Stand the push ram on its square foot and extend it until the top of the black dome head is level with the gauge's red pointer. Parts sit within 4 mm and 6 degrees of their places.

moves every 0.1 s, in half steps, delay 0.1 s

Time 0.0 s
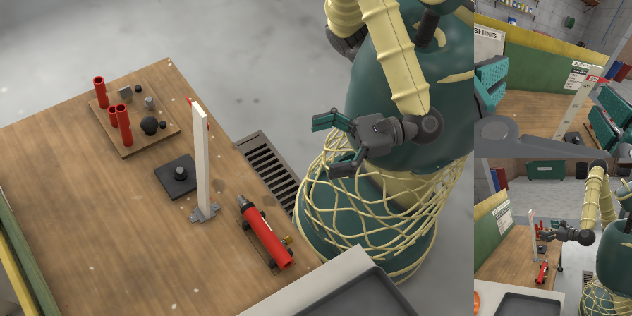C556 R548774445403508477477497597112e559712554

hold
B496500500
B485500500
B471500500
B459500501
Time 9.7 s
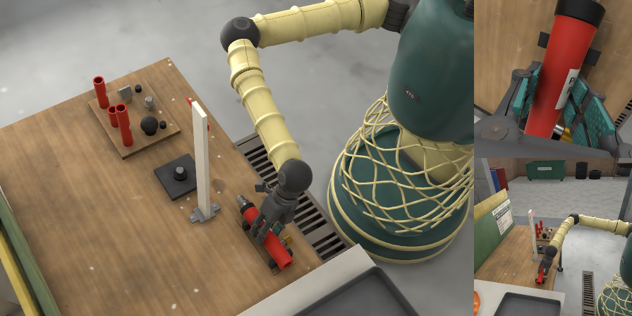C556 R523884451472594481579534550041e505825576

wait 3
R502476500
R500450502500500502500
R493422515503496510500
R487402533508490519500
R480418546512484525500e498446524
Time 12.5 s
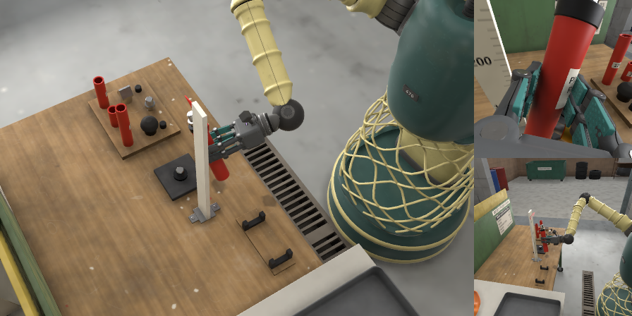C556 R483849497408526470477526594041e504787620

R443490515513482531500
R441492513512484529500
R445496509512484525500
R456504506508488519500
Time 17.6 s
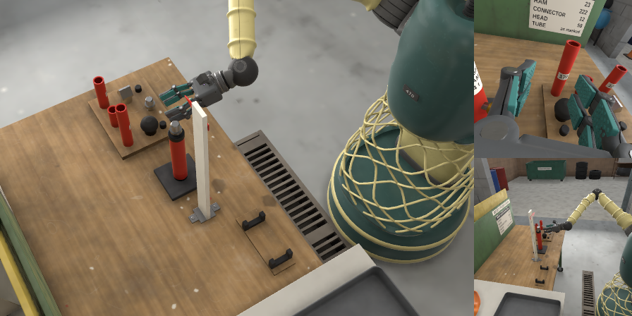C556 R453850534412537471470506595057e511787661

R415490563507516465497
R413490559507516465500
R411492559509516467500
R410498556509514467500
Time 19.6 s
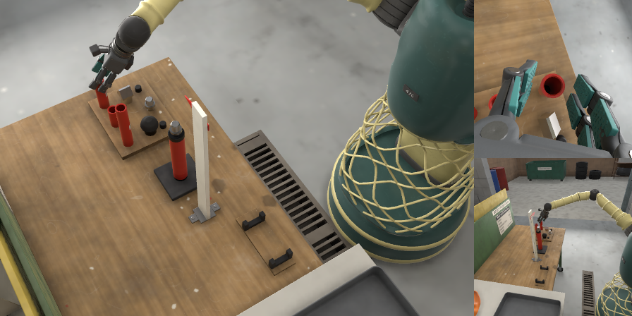C556 R399860565446584500500500600054e508787653

R492512499
hold
hold
R502498500498500500460
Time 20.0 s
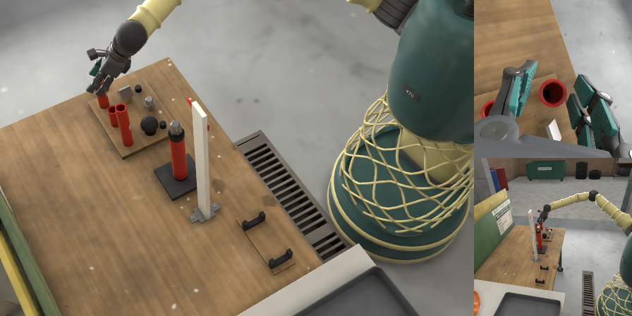C556 R397863565445584500500500600054e507788652

R502498500498500500460
R502498500500500500460
R502498498500500500464
hold
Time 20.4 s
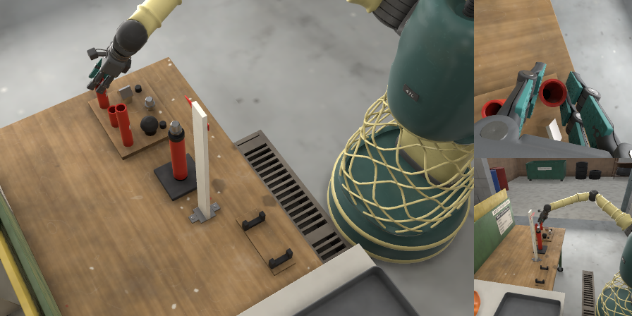C556 R397863565445584499500500600032e507789652

R500498500
hold
hold
hold
R502478498
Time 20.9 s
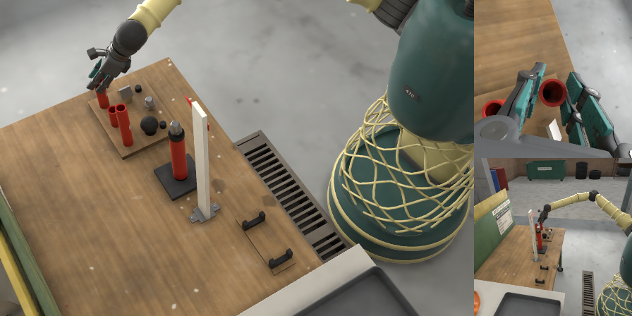C556 R397863565446584499500501600032e507789652

R502454498
R506430496500498500500
R515418493500494500500
R531414481500486502500
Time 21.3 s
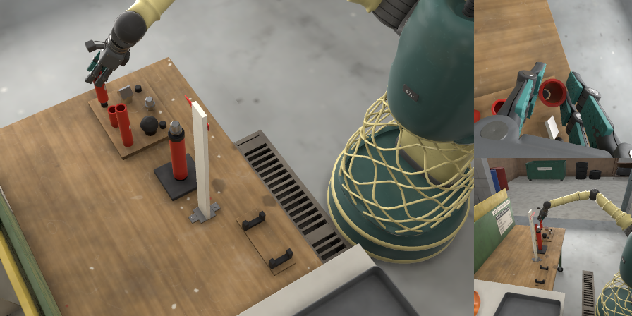C556 R398852564446584499498501600032e508786653

R546414472502478502500
R557416465502472500500
R561418461500468500500e517486531
R563422463500468500500
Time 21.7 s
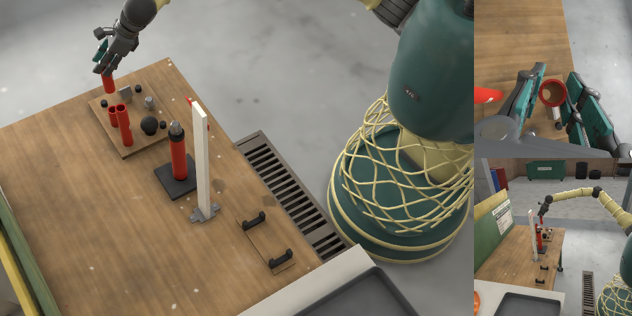C556 R408835558446584490481500598032e512780657

R565426463500468498500
R567428458500466498500
R569428456500466500500
R573436456500466500500
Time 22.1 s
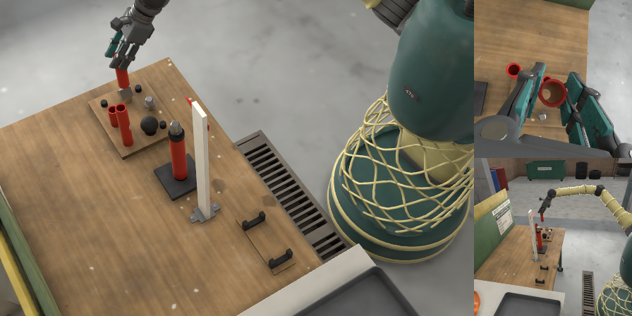C556 R422819549451584477457500590032e515777662

R574438454498466500500
R576444452498466500500
R580448451500464500500
R584452449500464500500
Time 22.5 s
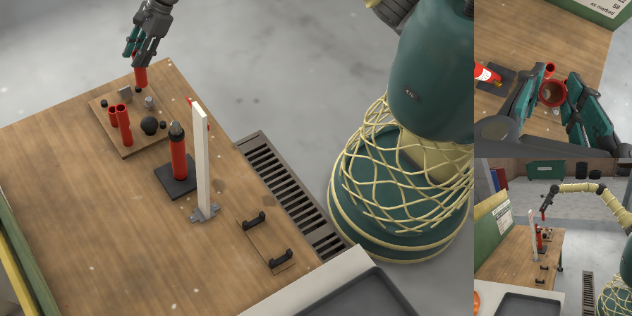C556 R438807539458584465436500577032e518774664

R584458449500466500500
R584466449500466498500
R586470447500466498500
R586476449500468500500
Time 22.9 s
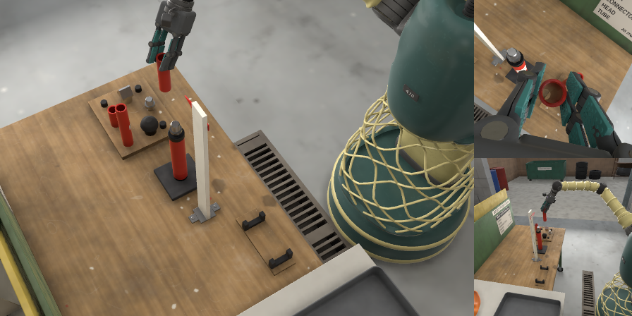C556 R456799528469584455418500558032e519771663

R580480451500470500500
R563484463500476498500
R542490474500484498500
R521494486
